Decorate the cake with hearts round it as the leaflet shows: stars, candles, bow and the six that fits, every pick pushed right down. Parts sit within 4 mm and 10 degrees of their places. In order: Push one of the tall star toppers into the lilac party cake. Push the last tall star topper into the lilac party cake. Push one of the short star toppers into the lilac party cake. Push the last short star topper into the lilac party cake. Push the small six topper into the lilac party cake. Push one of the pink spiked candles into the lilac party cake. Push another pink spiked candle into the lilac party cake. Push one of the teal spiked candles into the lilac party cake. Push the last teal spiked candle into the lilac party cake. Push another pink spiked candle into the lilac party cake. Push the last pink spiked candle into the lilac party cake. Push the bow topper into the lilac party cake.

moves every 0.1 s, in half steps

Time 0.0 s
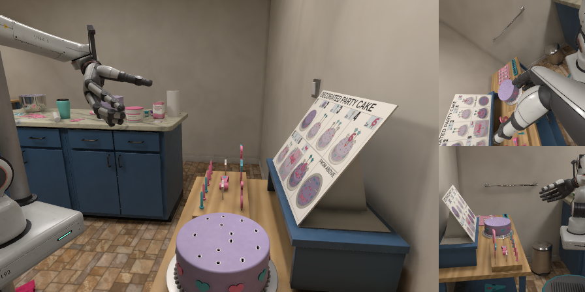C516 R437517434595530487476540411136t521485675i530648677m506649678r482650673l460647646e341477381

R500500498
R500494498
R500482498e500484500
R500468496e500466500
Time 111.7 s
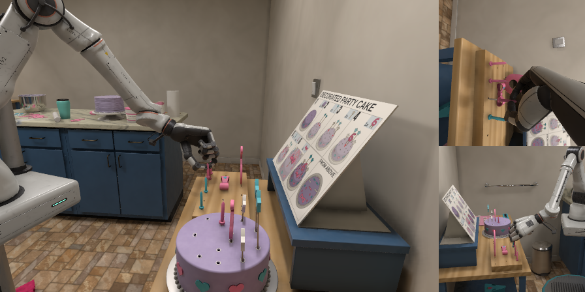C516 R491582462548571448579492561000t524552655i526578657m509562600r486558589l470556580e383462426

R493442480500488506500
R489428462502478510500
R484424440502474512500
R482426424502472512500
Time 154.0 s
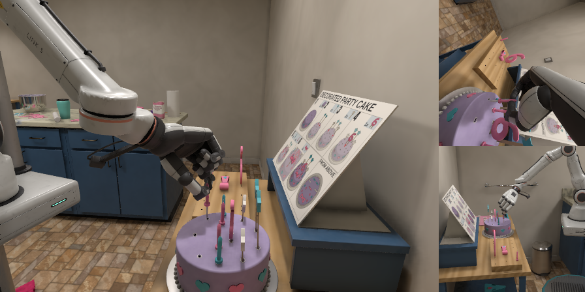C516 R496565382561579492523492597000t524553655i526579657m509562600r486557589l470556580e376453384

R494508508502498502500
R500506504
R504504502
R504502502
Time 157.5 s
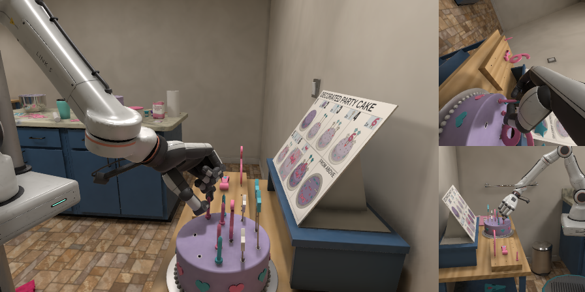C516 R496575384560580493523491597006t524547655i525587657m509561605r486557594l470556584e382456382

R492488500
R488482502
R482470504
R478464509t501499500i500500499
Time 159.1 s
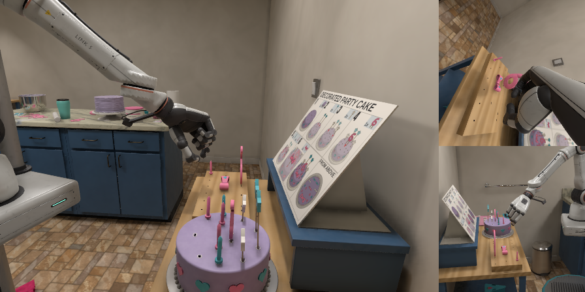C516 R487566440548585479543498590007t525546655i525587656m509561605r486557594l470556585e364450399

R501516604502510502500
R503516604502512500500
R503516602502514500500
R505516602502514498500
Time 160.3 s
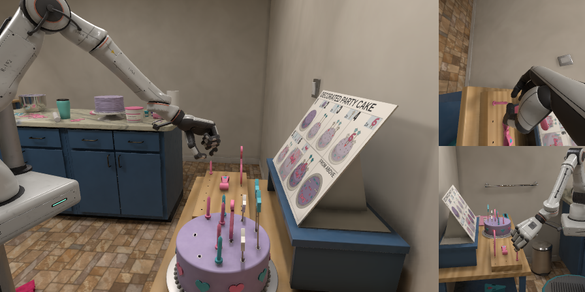C516 R491583492543585468569492572007t525546655i525587656m509561605r486557594l470556585e384464430

R504512506
R502506502
R500502498
hold
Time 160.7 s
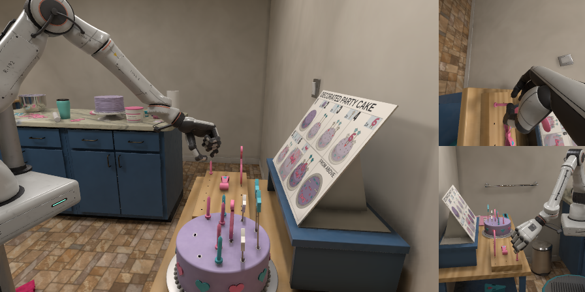C516 R492584493544584468569491572007t525546655i525587656m509561605r486557594l470556585e386465432

hold
hold
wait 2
R502508494502498502500
R504518488502496502500
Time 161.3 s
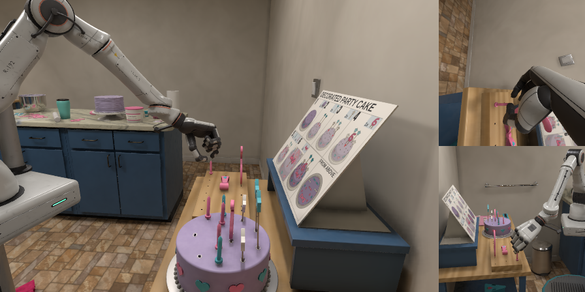C516 R492586493543585469569491572007t525546655i525587656m509561605r486557594l470556585e386465432

R506524484500496502500
R506524488500496500500t499503500i500498500
R506518490502498500500t500505500i501495500
R502510494t500505500
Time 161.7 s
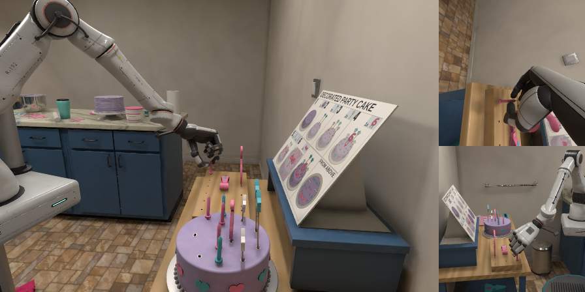C516 R494591490544585471567491574002t524549655i526584657m509561605r486557594l470556585e389467432

R500502496t500504500i500495500
Rt500503500i500495500
Rt500503500i500495500
Rt500503500i501495500
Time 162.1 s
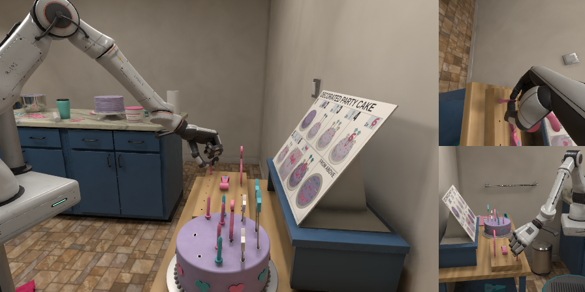C516 R494591490544585471567491574000t524553655i526579657m509561605r486557594l470556585e389467432

Rt500500499i500499499
Rm500500498r500500497l500500498
Rm500500496r500500496l500500497
R498488498t500502499i500498499
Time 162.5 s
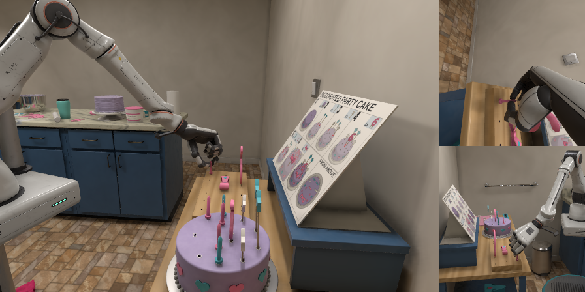C516 R494591490544585471567491574000t524552654i526579656m509561602r486557591l469556582e389467432

R498478498i500498500m500500497r500501498l501500498
R498470500
R498466498r500501499
R498462498
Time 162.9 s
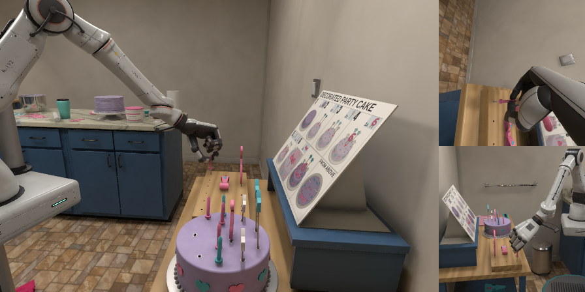C516 R494584490544585471567491574000t524552654i526578657m509562600r486558589l470556581e387465430

R498460492r500500499
R495460476500496502500
R491460456500494502500
R486462430498492502500
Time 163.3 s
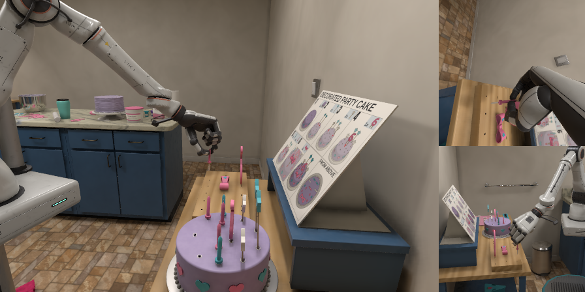C516 R492576484544585472564491576000t524552654i526578657m509562600r486558589l470556581e382460424

R482462410498488504500
R481464398500488506500
R481470392500490504500
R483476390498492504500
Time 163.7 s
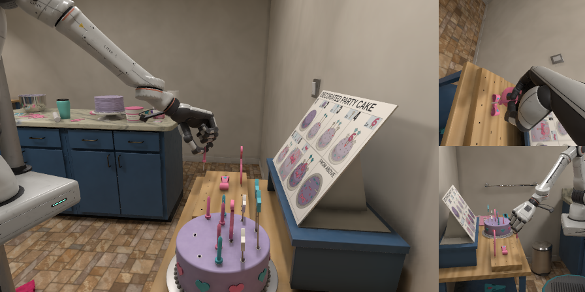C516 R488568462545586476557493582000t524552654i526578657m509562600r486558589l470556581e372453410

R485482392498494504500
R489486390500496504500
R489490386500498502500
R491492386498498502500
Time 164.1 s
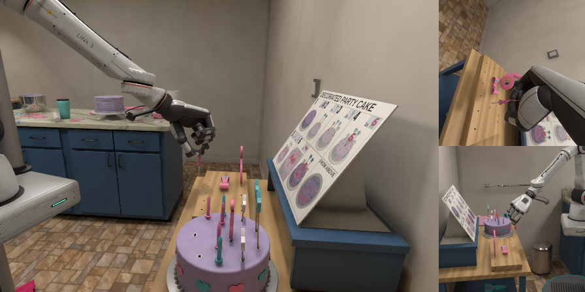C516 R486563439545587478554493584000t524552654i526578657m509562600r486558589l470556581e363449400

R493492388498498502500
R497492386
R501492388498500500500
R503492388498500500500
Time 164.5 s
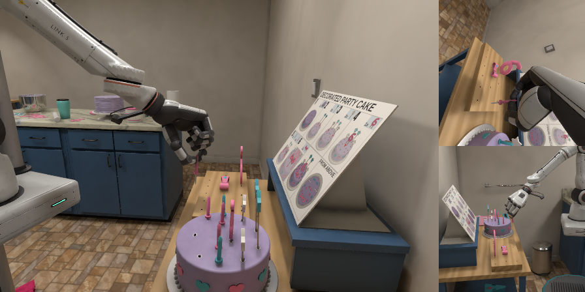C516 R486561415546586479552493585000t524552654i526578657m509562600r486558589l470556581e358448396

R505494388500500500500
R509494388500498500500
R511496388498498500500
R511498388498498500500
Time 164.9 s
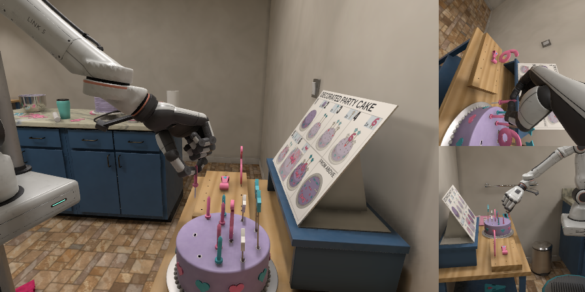C516 R488559392547586480550492586000t524552654i526578657m509562600r486558589l470556581e360449393

R513500390498498500500
R515502390498496500500
R515504392498494498500
R515508394498492498500
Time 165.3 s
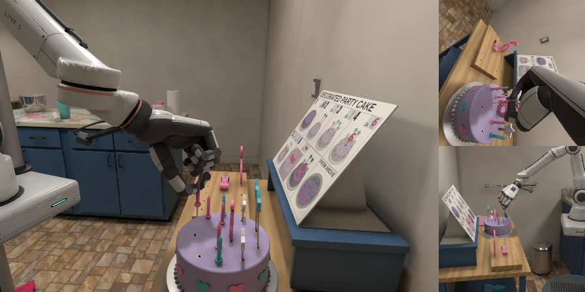C516 R491560368549585482546492588000t524552654i526578657m509562600r486558589l470556581e368451386

R515510402498492498500
R514512420500494498500
R509512444500496498500
R507512462498498498500
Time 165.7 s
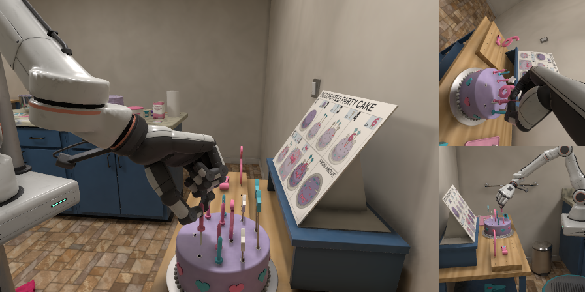C516 R494563352552584485541491591000t524552654i526578657m509562600r486558589l470556581e377455377

R503512474
R502512486498500500500
R500508494
hold
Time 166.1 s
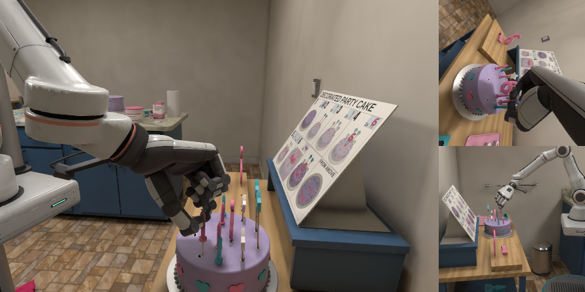C516 R495565349552584485541492591000t524552654i526578657m509562600r486558589l470556581e380457374

hold
hold
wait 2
R498498502
hold
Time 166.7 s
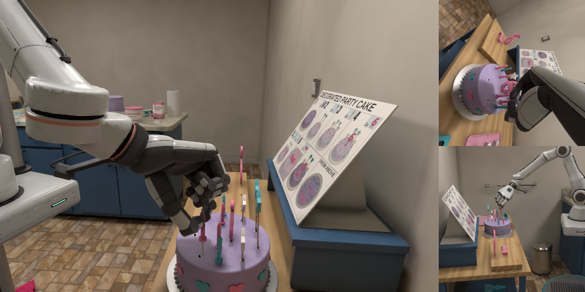C516 R495565349552584484541492591000t524552654i526578657m509562600r486558589l470556581e380456375

hold
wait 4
R492500502502500500500
R486502504504498500500
R484504506506498500500
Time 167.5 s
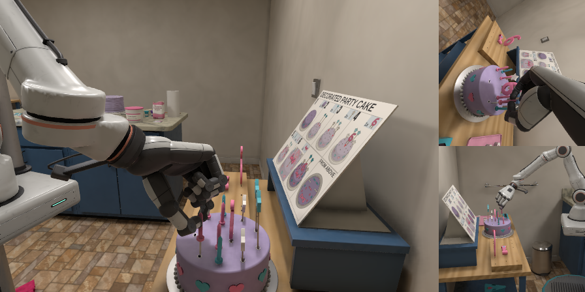C516 R493566350552585487540490591000t524552654i526578657m509562600r486558589l470556581e379456375

R486508506
R494508504502500500500
R502506502
R504504502
